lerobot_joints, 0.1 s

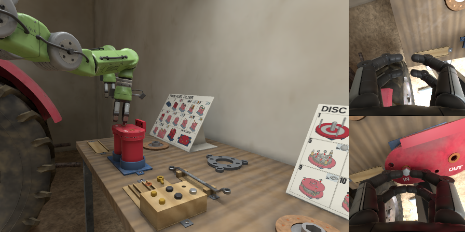R joints -34 8 54 38 137 133 -89, 460 86 960, -14 3 -99, -26 -97 0, 11, tips 19 -14 131, 18 13 131, -18 5 130, -18 -7 130. L joints 30 14 61 30 50 -134 96, 529 458 1032, 0 0 -100, -24 -97 0, 15, tips 19 15 131, 18 -16 131, -18 -15 131, -18 16 131. Torso joints 822. Base. Camera 195 -734 1109, 54 83 -14, 84 -54 2
{"right_j1.pos": -33.5, "right_j2.pos": 7.5, "right_j3.pos": 54.4, "right_j4.pos": 37.8, "right_j5.pos": 137.4, "right_j6.pos": 132.7, "right_j7.pos": -89.0, "right_grip.pos": 9, "right_thumb_x.pos": 19.0, "right_thumb_y.pos": -13.9, "right_thumb_z.pos": 130.7, "right_index_x.pos": 18.4, "right_index_y.pos": 13.1, "right_index_z.pos": 131.1, "right_middle_x.pos": -18.4, "right_middle_y.pos": 4.6, "right_middle_z.pos": 130.0, "right_ring_x.pos": -18.4, "right_ring_y.pos": -7.0, "right_ring_z.pos": 129.7, "left_j1.pos": 30.2, "left_j2.pos": 14.3, "left_j3.pos": 61.0, "left_j4.pos": 30.4, "left_j5.pos": 50.0, "left_j6.pos": -134.3, "left_j7.pos": 96.1, "left_grip.pos": 12, "left_thumb_x.pos": 18.7, "left_thumb_y.pos": 15.5, "left_thumb_z.pos": 130.7, "left_index_x.pos": 18.4, "left_index_y.pos": -15.5, "left_index_z.pos": 131.0, "left_middle_x.pos": -18.4, "left_middle_y.pos": -15.4, "left_middle_z.pos": 130.6, "left_ring_x.pos": -18.4, "left_ring_y.pos": 15.7, "left_ring_z.pos": 130.8, "t1.pos": 821.8, "forward.pos": 0.0, "left.pos": 0.0, "turn_left.pos": 0.0}

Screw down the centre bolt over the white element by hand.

{"right_j1.pos": -33.0, "right_j2.pos": 7.2, "right_j3.pos": 48.8, "right_j4.pos": 46.7, "right_j5.pos": 140.2, "right_j6.pos": 131.4, "right_j7.pos": -57.1, "right_grip.pos": 0, "right_thumb_x.pos": 18.8, "right_thumb_y.pos": -6.8, "right_thumb_z.pos": 126.8, "right_index_x.pos": 18.4, "right_index_y.pos": 1.2, "right_index_z.pos": 124.3, "right_middle_x.pos": -18.4, "right_middle_y.pos": -4.4, "right_middle_z.pos": 124.0, "right_ring_x.pos": -18.4, "right_ring_y.pos": 1.9, "right_ring_z.pos": 124.7, "left_j1.pos": 30.2, "left_j2.pos": 14.4, "left_j3.pos": 60.9, "left_j4.pos": 30.4, "left_j5.pos": 49.9, "left_j6.pos": -134.3, "left_j7.pos": 96.1, "left_grip.pos": 12, "left_thumb_x.pos": 18.7, "left_thumb_y.pos": 15.9, "left_thumb_z.pos": 130.7, "left_index_x.pos": 18.4, "left_index_y.pos": -15.6, "left_index_z.pos": 130.9, "left_middle_x.pos": -18.4, "left_middle_y.pos": -14.7, "left_middle_z.pos": 130.6, "left_ring_x.pos": -18.4, "left_ring_y.pos": 15.8, "left_ring_z.pos": 130.8, "t1.pos": 821.7, "forward.pos": 0.0, "left.pos": -0.1, "turn_left.pos": 0.0}
